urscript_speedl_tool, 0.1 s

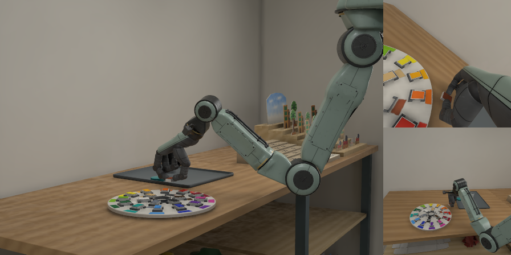R -64 331 1685, 0 100 1, -83 0 55, 4, tips 22 39 128, 24 72 131, 8 52 77, -13 51 68. Base. Camera 364, 0 10 100, 100 0 0

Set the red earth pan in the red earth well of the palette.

speedl(in_tool([0.196, -0.109, 0.002, 0.01, -0.01, -0.45]), a=5)
rq_move(255)
set_thumb([0.000, 0.000, 0.000])
set_index([0.000, 0.000, 0.000])
set_middle([0.000, 0.018, -0.008])
set_ring([0.000, 0.000, 0.000])
set_base([0.000, 0.000, 0.00])
